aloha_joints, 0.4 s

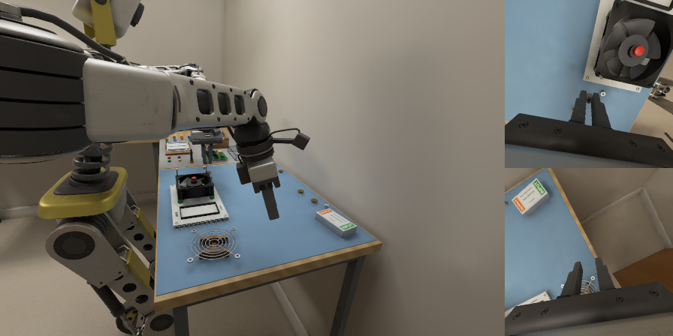R joints 106 85 -113 129 -108 75 60, 373 -352 153, 28 -7 -96, -24 -97 0, 25. L joints 99 38 -116 129 -97 70 2, 311 121 101, 0 0 -100, -100 -2 0, 11. Torso joints 429. Base. Camera 190 -723 399, 32 88 -36, 94 -33 5
[1.728, 0.659, -2.019, 2.249, -1.698, 1.221, 0.033, 0.10, 1.844, 1.492, -1.965, 2.247, -1.889, 1.311, 1.044, 0.22, 0.429, 0.000, 0.000, 0.000]

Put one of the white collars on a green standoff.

[1.774, 0.532, -1.936, 2.234, -1.590, 1.259, 0.121, 0.00, 1.843, 1.492, -1.965, 2.247, -1.891, 1.310, 1.044, 0.22, 0.430, 0.000, 0.000, 0.000]
